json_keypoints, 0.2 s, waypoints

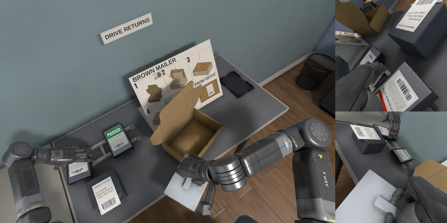R 366 -4 946, -1 0 -100, 73 69 -1, 7, tips 17 30 108, 19 60 110, 6 45 63, -10 43 56, -22 42 51. L 588 434 870, 10 1 -99, 3 100 2, 96, tips 15 31 112, 21 -124 112, 4 -124 113, -13 -125 110, -29 -119 90. Base. Camera 192 64 1644, 56 -9 -82, -28 -96 -8
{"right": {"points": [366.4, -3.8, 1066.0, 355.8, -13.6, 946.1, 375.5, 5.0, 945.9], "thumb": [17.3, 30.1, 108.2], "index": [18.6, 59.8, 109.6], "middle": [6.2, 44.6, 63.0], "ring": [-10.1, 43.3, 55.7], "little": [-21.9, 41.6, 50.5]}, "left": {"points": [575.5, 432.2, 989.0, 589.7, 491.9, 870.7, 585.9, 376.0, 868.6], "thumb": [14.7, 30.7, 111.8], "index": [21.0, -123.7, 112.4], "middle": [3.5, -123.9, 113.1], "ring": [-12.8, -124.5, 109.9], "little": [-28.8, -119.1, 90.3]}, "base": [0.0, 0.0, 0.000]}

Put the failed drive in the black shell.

{"right": {"points": [366.4, -3.8, 1066.2, 358.4, -11.1, 946.3, 372.9, 2.6, 946.1], "thumb": [18.4, 49.2, 95.1], "index": [24.6, 34.9, 87.9], "middle": [6.2, 44.6, 62.9], "ring": [-10.4, 42.7, 55.9], "little": [-21.3, 41.2, 51.4]}, "left": {"points": [575.6, 431.6, 976.3, 589.8, 491.2, 858.0, 586.0, 375.3, 856.0], "thumb": [15.4, 30.6, 112.4], "index": [21.0, -123.8, 112.4], "middle": [3.6, -124.0, 113.0], "ring": [-12.7, -124.3, 110.1], "little": [-28.9, -120.2, 89.0]}}
